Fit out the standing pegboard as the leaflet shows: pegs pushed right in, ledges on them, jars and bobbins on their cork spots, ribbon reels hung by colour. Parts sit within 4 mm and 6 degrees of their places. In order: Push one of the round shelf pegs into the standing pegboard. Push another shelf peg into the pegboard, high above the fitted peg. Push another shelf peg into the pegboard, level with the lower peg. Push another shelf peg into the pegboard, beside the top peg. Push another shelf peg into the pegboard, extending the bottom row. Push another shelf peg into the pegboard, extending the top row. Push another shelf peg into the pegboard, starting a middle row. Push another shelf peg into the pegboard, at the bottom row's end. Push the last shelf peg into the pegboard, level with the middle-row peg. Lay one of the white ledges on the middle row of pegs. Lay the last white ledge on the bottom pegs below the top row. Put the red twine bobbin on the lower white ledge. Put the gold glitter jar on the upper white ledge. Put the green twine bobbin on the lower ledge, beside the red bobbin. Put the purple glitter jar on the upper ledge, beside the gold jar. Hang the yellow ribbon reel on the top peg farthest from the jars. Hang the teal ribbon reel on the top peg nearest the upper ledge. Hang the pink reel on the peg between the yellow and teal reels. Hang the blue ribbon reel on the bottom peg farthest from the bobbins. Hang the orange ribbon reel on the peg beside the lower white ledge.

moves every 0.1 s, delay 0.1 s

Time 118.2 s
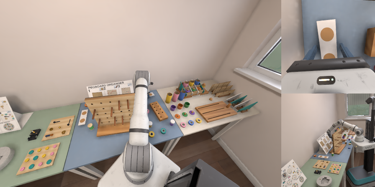C542 R519694456524597511540500408078e499582375 E449542

hold
hold
R500499500500500500460
R500500500500500500460
R500500500500500500460
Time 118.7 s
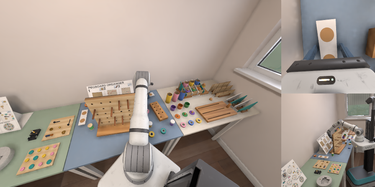C542 R519695456524596511540500408071e499582376 E449542

R500500500500500500460
R500499500500500500460
R500499500500500500460
R500500500500500500490
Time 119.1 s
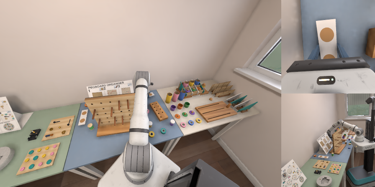C542 R519695456524596511540500408058e499582376 E449542

R500500500500500500490
R500500500500500500490
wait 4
R500496499
R500490499
R499481499
R499474496499501500500
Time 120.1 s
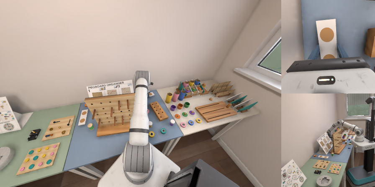C542 R519692456524596511540500408058e499579374 E449542

R496463490498503499500
R493455482497504499500
R490448475497505499500
R487445470496506499500
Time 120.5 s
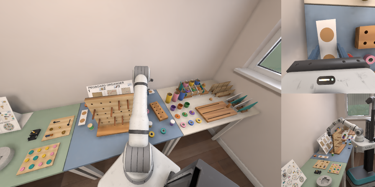C542 R516675450525596507536498407058e497564367 E449542

R484444468496506499500
R481445467496505500500
R480446465496504500500
R479448464496504499500
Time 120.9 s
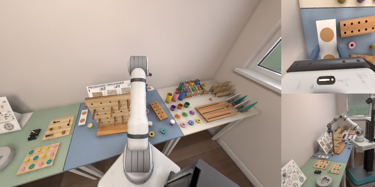C542 R508648435526596500528492404058e493546353 E449542

R477450463497504499500
R476452461498504499500
R475454459498504500500
R473456457498503500500
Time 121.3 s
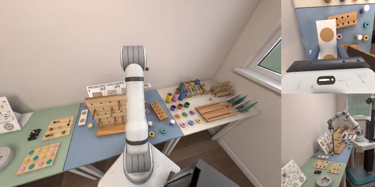C542 R499630420528596497523490403058e489532336 E449542

R472459456498503500500
R471462454498503499500
R470465452498503499500
R469469450498503500500
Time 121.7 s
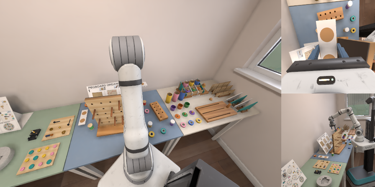C542 R486613401528596494519488403058e486523317 E449542

R468474448498503500500
R468478447499503500500
R467483446500503500500
R466488444500503500500
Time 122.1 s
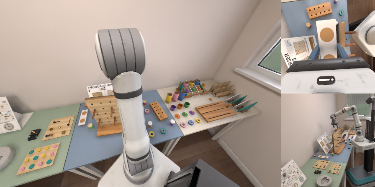C542 R472602379528596492515487402058e487517298 E449542

R467495443
R467501444500502500500
R467508445501502500500
R467515446502501500500
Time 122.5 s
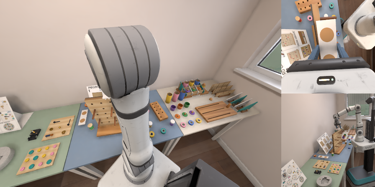C542 R458601355529596492512489401058e491516285 E449542

R468523449503501501500
R468530454504500502500
R469537465506499502500
R471542478507499502500
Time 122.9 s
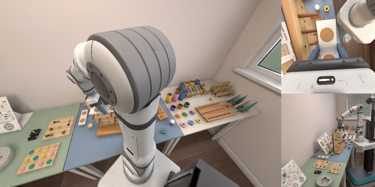C542 R444612334528596499512495401058e492516283 E449542

R476538496506498502500
R482529509505498502500
R490517513
R496508510
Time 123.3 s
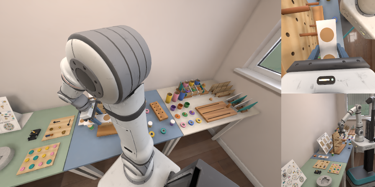C542 R435626333526596507514504401058e483517288 E449542

R499502506501500500500
R500500502501500500500
hold
hold
